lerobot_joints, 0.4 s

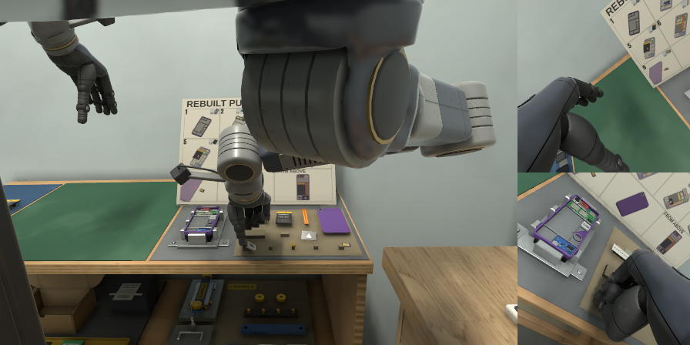R joints 40 77 -110 121 30 -79 92, 415 -101 23, 0 0 -100, 100 1 0, 0, tips 21 44 81, 18 48 125, 7 44 75, -10 40 66, -22 38 60. L joints 52 99 -64 107 76 -91 53, 490 190 271, 0 0 -100, -100 0 0, 96, tips 15 12 123, 21 -106 124, 4 -106 125, -13 -107 122, -28 -104 102. Torso joints 580. Base. Camera -192 -174 362, 95 6 -31, 5 -100 -3
{"right_j1.pos": 40.2, "right_j2.pos": 76.7, "right_j3.pos": -110.2, "right_j4.pos": 121.1, "right_j5.pos": 30.2, "right_j6.pos": -79.2, "right_j7.pos": 91.7, "right_grip.pos": 0, "right_thumb_x.pos": 20.7, "right_thumb_y.pos": 44.2, "right_thumb_z.pos": 80.5, "right_index_x.pos": 17.5, "right_index_y.pos": 48.3, "right_index_z.pos": 124.8, "right_middle_x.pos": 6.5, "right_middle_y.pos": 43.9, "right_middle_z.pos": 74.7, "right_ring_x.pos": -10.0, "right_ring_y.pos": 40.1, "right_ring_z.pos": 66.2, "right_little_x.pos": -22.5, "right_little_y.pos": 38.5, "right_little_z.pos": 60.2, "left_j1.pos": 52.3, "left_j2.pos": 98.8, "left_j3.pos": -64.0, "left_j4.pos": 106.7, "left_j5.pos": 75.6, "left_j6.pos": -90.8, "left_j7.pos": 53.3, "left_grip.pos": 100, "left_thumb_x.pos": 15.1, "left_thumb_y.pos": 12.0, "left_thumb_z.pos": 123.1, "left_index_x.pos": 21.1, "left_index_y.pos": -105.7, "left_index_z.pos": 124.2, "left_middle_x.pos": 4.0, "left_middle_y.pos": -106.2, "left_middle_z.pos": 125.3, "left_ring_x.pos": -12.5, "left_ring_y.pos": -106.9, "left_ring_z.pos": 121.6, "left_little_x.pos": -28.1, "left_little_y.pos": -104.4, "left_little_z.pos": 102.2, "t1.pos": 579.8, "forward.pos": 0.0, "left.pos": 0.0, "turn_left.pos": 0.0}

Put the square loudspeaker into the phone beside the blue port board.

{"right_j1.pos": 42.2, "right_j2.pos": 77.2, "right_j3.pos": -111.1, "right_j4.pos": 121.3, "right_j5.pos": 29.9, "right_j6.pos": -77.4, "right_j7.pos": 91.1, "right_grip.pos": 0, "right_thumb_x.pos": 20.6, "right_thumb_y.pos": 44.3, "right_thumb_z.pos": 80.6, "right_index_x.pos": 17.5, "right_index_y.pos": 48.5, "right_index_z.pos": 125.0, "right_middle_x.pos": 6.6, "right_middle_y.pos": 43.9, "right_middle_z.pos": 74.7, "right_ring_x.pos": -10.2, "right_ring_y.pos": 40.4, "right_ring_z.pos": 66.5, "right_little_x.pos": -22.2, "right_little_y.pos": 38.8, "right_little_z.pos": 60.4, "left_j1.pos": 52.3, "left_j2.pos": 98.8, "left_j3.pos": -64.1, "left_j4.pos": 106.7, "left_j5.pos": 75.5, "left_j6.pos": -90.7, "left_j7.pos": 53.3, "left_grip.pos": 100, "left_thumb_x.pos": 15.1, "left_thumb_y.pos": 12.0, "left_thumb_z.pos": 123.1, "left_index_x.pos": 21.1, "left_index_y.pos": -105.7, "left_index_z.pos": 124.2, "left_middle_x.pos": 4.0, "left_middle_y.pos": -106.2, "left_middle_z.pos": 125.3, "left_ring_x.pos": -12.5, "left_ring_y.pos": -106.9, "left_ring_z.pos": 121.6, "left_little_x.pos": -28.1, "left_little_y.pos": -104.4, "left_little_z.pos": 102.2, "t1.pos": 580.1, "forward.pos": 0.0, "left.pos": -0.1, "turn_left.pos": 0.0}
